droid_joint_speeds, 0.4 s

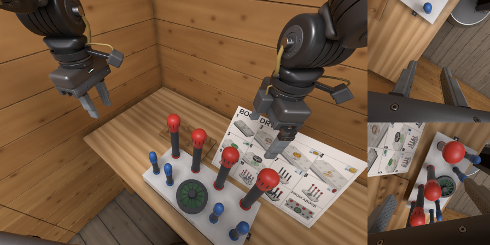R joints 132 23 -103 125 -70 34 97, 400 -141 397, 0 1 -100, -99 -11 0, 110. L joints 144 38 -119 125 -72 37 -107, 410 270 420, 0 0 -100, -99 16 0, 40. Torso joints 817. Base. Camera 129 12 693, 68 10 -73, 14 -99 0

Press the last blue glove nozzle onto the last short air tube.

[0.36, 0.42, -0.48, 0.03, 0.00, 0.11, -0.57, 0.00, -0.01, 0.00, 0.00, 0.00, 0.00, -0.01, 0.00, 0.64, 0.002, 0.000, 0.000, 0.000]
